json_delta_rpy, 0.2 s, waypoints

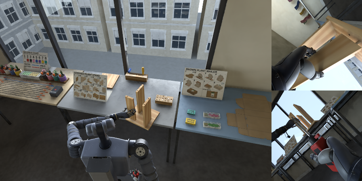R 129 -121 625, 69 72 7, 68 -68 27, 0, tips 24 33 125, 21 47 113, 6 33 95, -8 32 95, -26 44 104. L 542 -108 974, 87 -49 3, 49 87 1, 74, tips 14 -7 124, 21 -96 126, 4 -96 125, -13 -97 121, -28 -93 108. Base. Camera -566 -307 2225, 73 9 -67, 5 -100 -8

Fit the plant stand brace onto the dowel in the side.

{"right": {"position": {"x": 0.4, "y": 0.4, "z": 0.4}, "rotation": {"roll": 0.0, "pitch": 0.3, "yaw": 0.0}, "thumb": {"thumb_x": -3.8, "thumb_y": 20.5, "thumb_z": -5.3}, "index": {"index_x": -1.6, "index_y": -14.8, "index_z": -9.0}, "middle": {"middle_x": 0.6, "middle_y": -7.1, "middle_z": -17.0}, "ring": {"ring_x": 2.1, "ring_y": -7.2, "ring_z": -10.0}, "little": {"little_x": 9.3, "little_y": -7.9, "little_z": -5.7}}, "left": {"position": {"x": 0.0, "y": 0.4, "z": -0.2}, "rotation": {"roll": 0.2, "pitch": -0.5, "yaw": 0.0}, "grip": 0.87, "thumb": {"thumb_x": 0.1, "thumb_y": 6.5, "thumb_z": -1.1}, "index": {"index_x": -0.1, "index_y": -5.9, "index_z": -0.7}, "middle": {"middle_x": -0.2, "middle_y": -6.1, "middle_z": -0.1}, "ring": {"ring_x": -0.1, "ring_y": -5.8, "ring_z": 0.0}, "little": {"little_x": 0.0, "little_y": -5.0, "little_z": -2.2}}, "base": {"forward": -0.1, "left": 0.0, "turn_left": 0.0}}
